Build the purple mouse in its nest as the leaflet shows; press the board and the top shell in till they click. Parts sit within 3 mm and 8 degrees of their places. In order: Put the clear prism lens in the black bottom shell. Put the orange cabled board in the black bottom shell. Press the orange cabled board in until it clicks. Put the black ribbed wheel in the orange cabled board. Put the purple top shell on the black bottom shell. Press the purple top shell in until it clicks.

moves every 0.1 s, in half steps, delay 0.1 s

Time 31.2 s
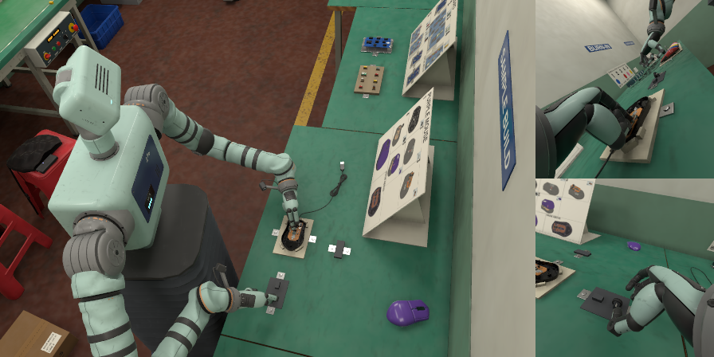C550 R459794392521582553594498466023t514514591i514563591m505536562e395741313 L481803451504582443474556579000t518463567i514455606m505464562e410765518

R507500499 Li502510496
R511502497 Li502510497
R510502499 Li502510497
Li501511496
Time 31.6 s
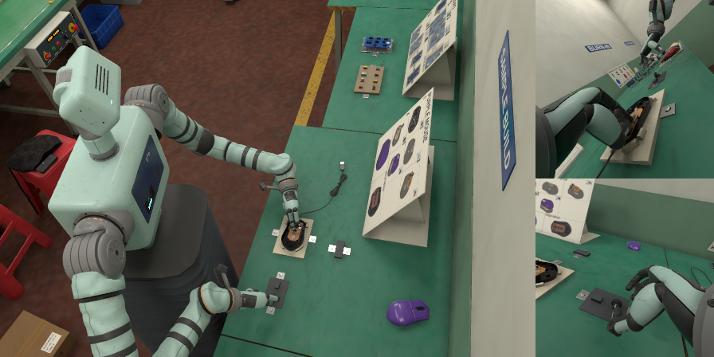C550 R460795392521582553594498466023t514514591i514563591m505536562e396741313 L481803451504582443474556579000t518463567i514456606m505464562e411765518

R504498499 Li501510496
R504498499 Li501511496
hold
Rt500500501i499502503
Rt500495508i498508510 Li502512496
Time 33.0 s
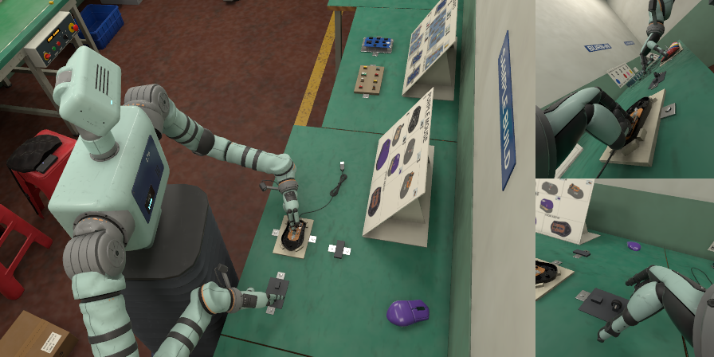C550 R461795392521582553594498466058t513490603i512585605m505536562e396742313 L481803451504582443474556579000t518463567i514458605m505464562e411765518

R511506500t500513501 L497498497
R511504500t500512500 L497484497i502512494
R508504500500502500500t500511500i500494499 L503460509i501509495
R507506502t500512500i500489500 L507440527i501505497
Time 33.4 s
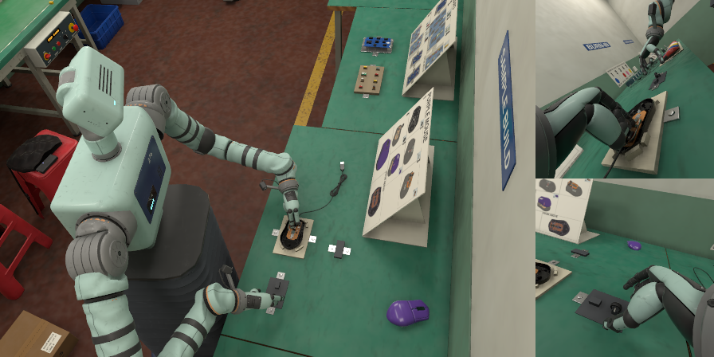C550 R463796391521582553594498466038t513504605i513573605m505536562e397742313 L482800450503583444474554580000t518463567i516469600m505464562e410764519

R504506501t500511500i500488500 L512442544i499495503
R504506501t500510500i500488500 L519460560i498493504
R503508500t500509500i500495500 L522476560i499493504
R503508500t500508500i500495500 L519484548
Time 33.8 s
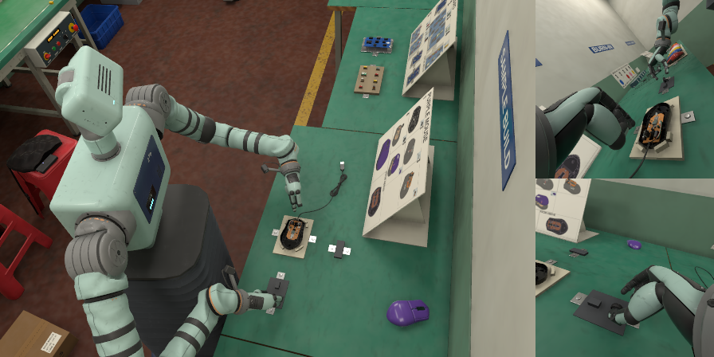C550 R465798392521582553594498465019t513517605i513560605m505536562e397743314 L485790461503583445474554580000t518463567i515465603m505464562e412760527

R500506500t500503500i500496500 L509488530i500497501
R497504500t500501500i500498500 L501494513i499497501
R497504500t500504499i501495499 Li499499500
R499504499t500502500i500498500
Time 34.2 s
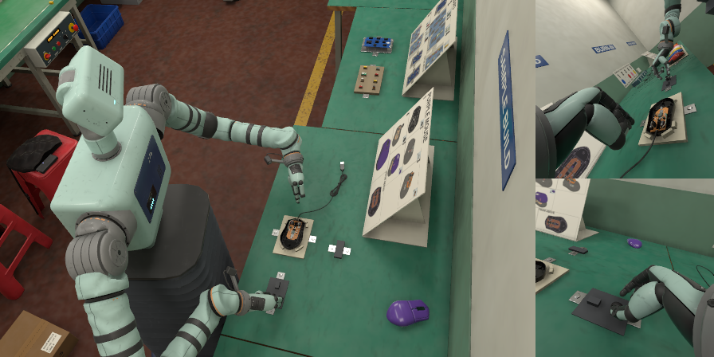C550 R465800392521582553594498465012t513522605i513556605m505536562e397744315 L487788466503583444474554580000t518463567i515461604m505464562e414758530

R500504500t500503499i500497499 Li500499500
R499502501t500506499i500494499m500500498 L500498500
R497502500t499500500i500501500m500500501 Li500499500
Ri500502501m500500501
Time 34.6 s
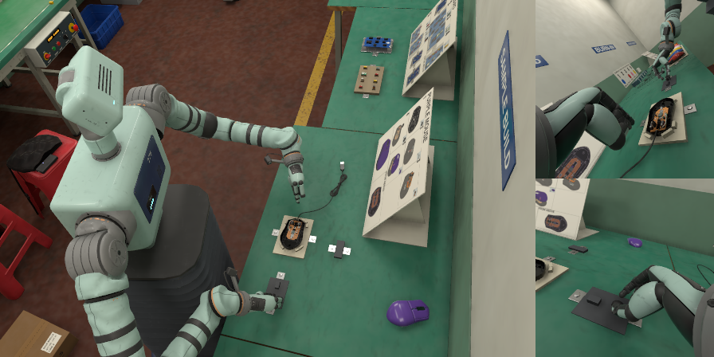C550 R465801392521582553594498465005t513526604i513551604m505536561e397744316 L487788466503583444474554580000t518463568i515462604m505464562e414758530

Rt500497501
Li499497501
hold
Li500499501
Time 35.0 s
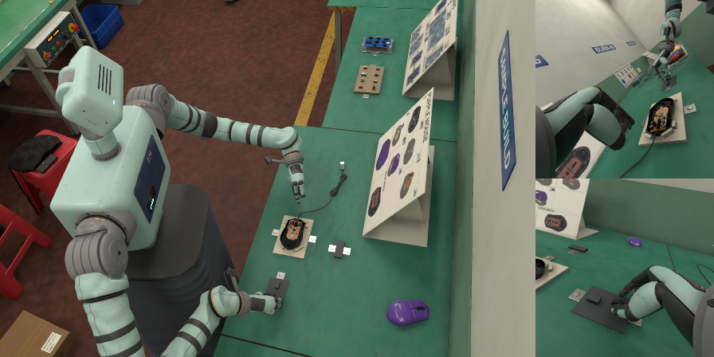C550 R465801392521582553594498465009t513524605i513555606m505536562e397745316 L487788466503583444474554580000t518463568i515462604m505464562e414758530

Li500499500
R496496501 L497498500i500499500
R493496501
hold
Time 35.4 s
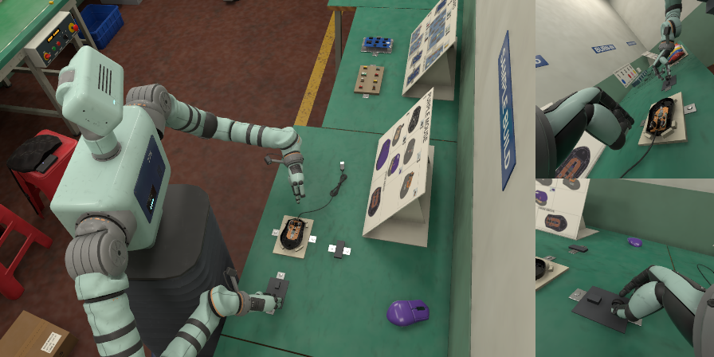C550 R465801392521582553594498465009t513524605i513555606m505536562e397745316 L487788466503583444474554580000t518463568i515460604m505464562e414758530

R497496500
hold
hold
hold
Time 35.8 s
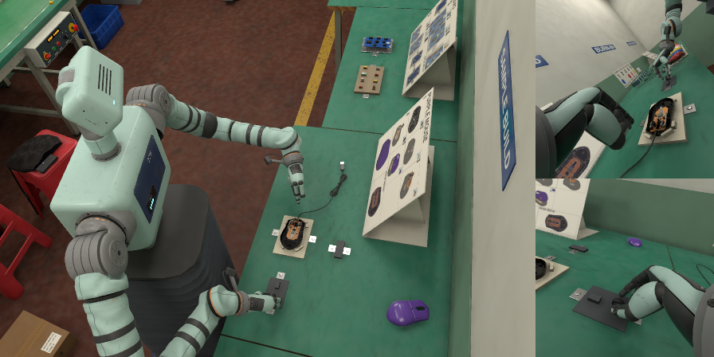C550 R464801392521582553594498465009t513524605i513555606m505536562e397745315 L487788466503583444474554580000t518463568i515460604m505464562e414758530

hold
hold
hold
hold
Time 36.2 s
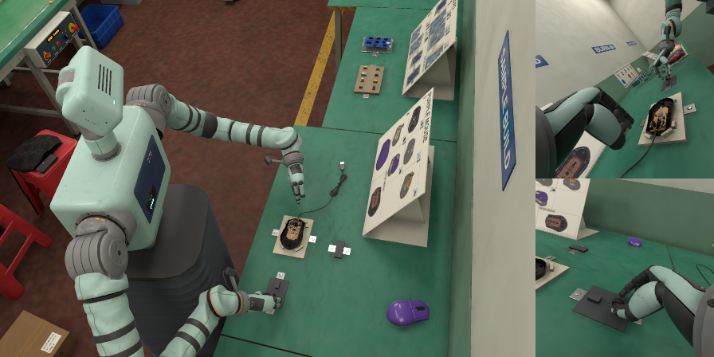C550 R464801392521582553594498465009t513524605i513555606m505536562e397745315 L487788466503583444474554580000t518463568i515460604m505464562e414758530

hold
hold
hold
Rt500502500i500499500
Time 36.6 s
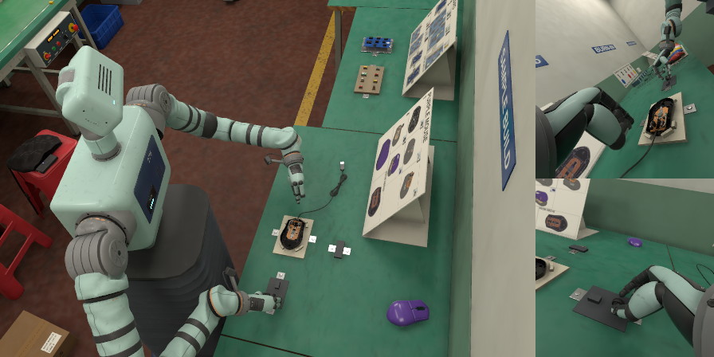C550 R464801392521582553594498465009t513524605i513555606m505536562e397745315 L487789466503583444474554580000t518463568i515460604m505464562e414758530

Rt500507500i500494500
hold
Rt500506500i501494500
Rt500506500i501494500
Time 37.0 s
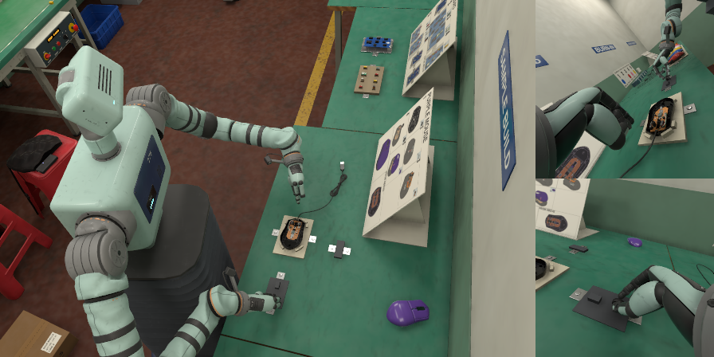C550 R464801392521582553594498465001t513529605i513550606m505536562e397745315 L487789466503583444474554580000t518463568i515460604m505464562e414758530

Rt500506500i501494500
Rt500502499
Rt500505498i501495498m500500498
Rm500500497
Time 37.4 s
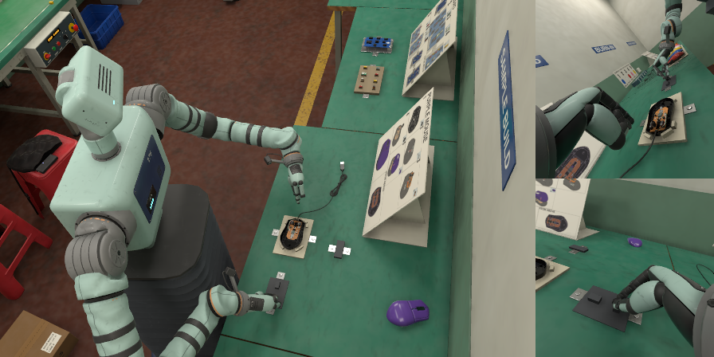C550 R464801392521582553594498465000t513531605i514547606m505536562e397745315 L487788466503583444474554580000t518463568i515460604m505464562e414758530

hold
Ri500496498m500500497
hold
hold
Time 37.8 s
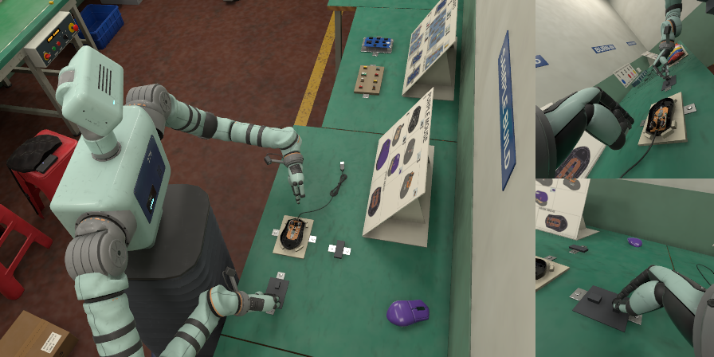C550 R464801392521582553594498465000t513531605i514547606m505536559e397745315 L487788466503583444474554580000t518463568i515460604m505464562e414758530

R499496501
R499488501
R499476501e509490494
R501464513e516492496
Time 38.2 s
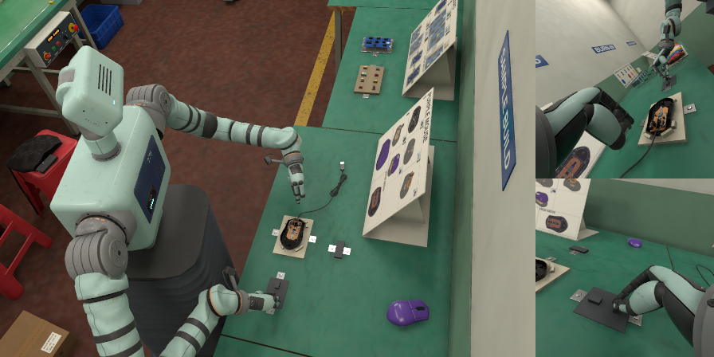C550 R464799392521582553594498465000t513532605i513547606m505537558e397744315 L487789466503583444474554580000t518463568i515460604m505464562e414758530

R507458530e522506509
R517468558501502499500e533530537
R525482584e544550563 L499498501
R530490597e548554581
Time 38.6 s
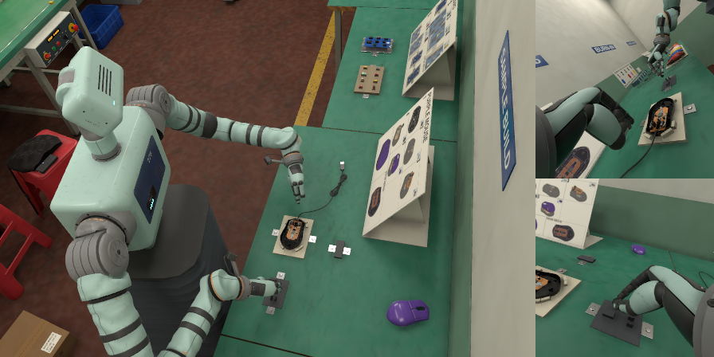C550 R467792401522582553593498464000t513532605i513547606m505537558e402746318 L487788466503583445474554580000t518463568i515460604m505464562e414758530

R529492599e547550588
R528492598500502500500e545542593
R527494597e544534594
R527492597e539524595
